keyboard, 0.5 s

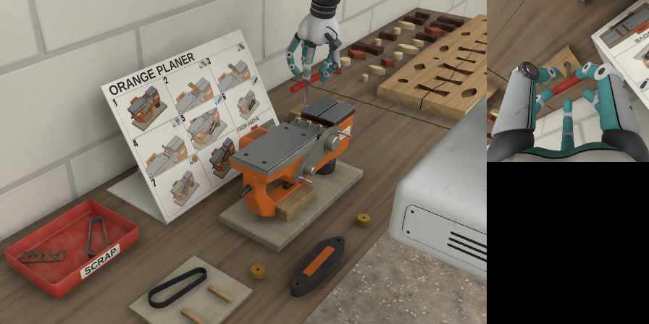R 167 535 1240, -10 99 7, -77 -12 63, 54, tips 0 -36 146, 33 -11 147, 21 28 146, -21 28 147, -34 -11 147. Base. Camera 698, 0 54 84, 100 0 0

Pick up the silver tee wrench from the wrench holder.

> a8 f60 w6 e1
